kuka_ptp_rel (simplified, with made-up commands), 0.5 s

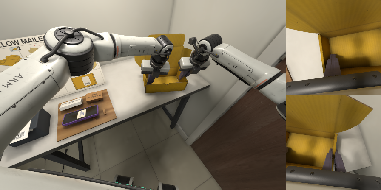R joints 76 23 -72 66 -117 75 26, 678 -142 795, 39 10 -91, 25 -97 0, 9. L joints 95 -3 -113 49 -87 78 66, 614 47 772, 19 19 -96, 24 -96 -14, 0. Torso joints 242. Base. Head 9 49. Camera 147 12 1208, 65 10 -75, 15 -99 0

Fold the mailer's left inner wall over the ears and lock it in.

R: PTP_REL {A1 -0.01, A2 0.03, A3 -0.02, A4 0.11, A5 -0.04, A6 0.01, A7 0.08}
R: GRIP(0.0)
L: PTP_REL {A1 1.41, A2 1.72, A3 3.84, A4 2.09, A5 1.16, A6 -3.96, A7 1.44}
